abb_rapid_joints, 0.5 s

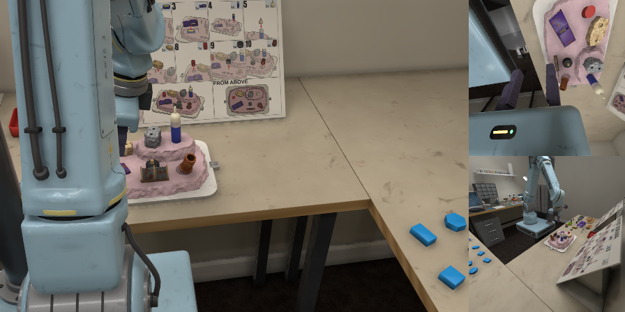R joints -85 17 -6 127 7 47 52, 86 372 152, -19 0 -98, 0 100 0, 40. Torso joints 506. Camera 134 -321 631, 17 77 -61, 98 -18 4
MoveAbsJ [-85.5,16.5,-5.9,126.6,7.3,46.9,52.4], vmax, fine, tool0;
g_MoveTo 40.1;
Set_torso [506.4];

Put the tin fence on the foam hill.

MoveAbsJ [-84.7,14.3,-3.1,127.9,11.7,49.5,49.8], vmax, fine, tool0;
